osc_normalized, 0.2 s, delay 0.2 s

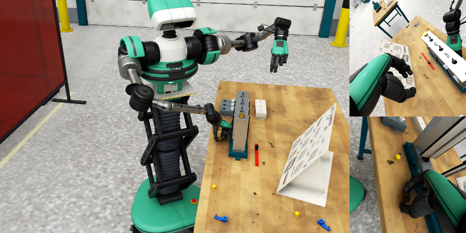R 312 156 15, -1 -1 -100, -32 95 -1, 25, tips 16 27 124, 23 68 125, 6 67 125, -10 40 66, -22 39 59. L 317 428 357, -1 -1 -100, -81 58 0, 29, tips 15 -25 125, 24 -68 125, 7 -69 125, -10 -40 66, -22 -39 60. Base. Camera 1678 -653 1012, -81 33 -49, 38 93 0

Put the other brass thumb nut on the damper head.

[0.000, 0.000, 0.000, 0.000, 0.000, 0.000, 0.61, 0.005, -0.022, 0.001, 0.000, -0.016, 0.000, 0.000, 0.015, -0.005, 0.000, 0.000, 0.000, 0.000, 0.000, 0.000, 0.000, 0.000, 0.000, 0.000, 0.000, 0.000, 0.39, 0.000, 0.000, 0.000, 0.000, 0.000, 0.000, 0.000, 0.000, 0.000, 0.000, 0.000, 0.000, 0.000, 0.000, 0.000, 0.000, 0.000, 0.000]
